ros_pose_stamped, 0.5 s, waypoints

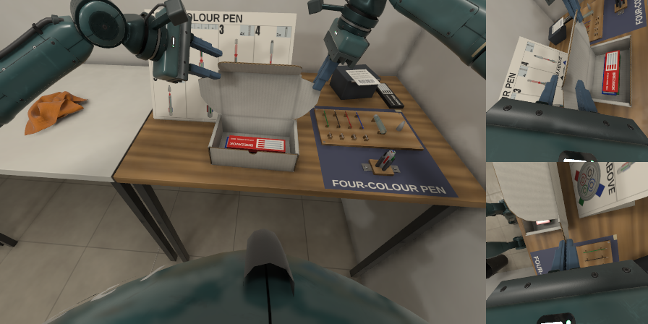R 601 -132 936, 1 28 -96, 100 -1 1, 2. L 561 104 991, 53 -66 -53, -68 3 -73, 35. Base. Camera 107 7 1201, 66 5 -75, 8 -100 0
right_pose: {position: {x: 0.6014, y: -0.1320, z: 0.9356}, orientation: {x: -0.701, y: -0.699, z: -0.103, w: 0.096}}
right_gripper: {position: 0.0020}
left_pose: {position: {x: 0.5615, y: 0.1044, z: 0.9907}, orientation: {x: -0.499, y: 0.717, z: -0.485, w: 0.035}}
left_gripper: {position: 0.0353}
base: {forward: 0.0000, left: 0.0000, turn_left: 0.000}

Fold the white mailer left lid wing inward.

right_pose: {position: {x: 0.6016, y: -0.1322, z: 0.9355}, orientation: {x: -0.701, y: -0.699, z: -0.102, w: 0.096}}
right_gripper: {position: 0.0034}
left_pose: {position: {x: 0.5878, y: 0.1384, z: 0.9812}, orientation: {x: -0.646, y: 0.724, z: -0.236, w: -0.055}}
base: {forward: 0.0002, left: 0.0001, turn_left: 0.000}
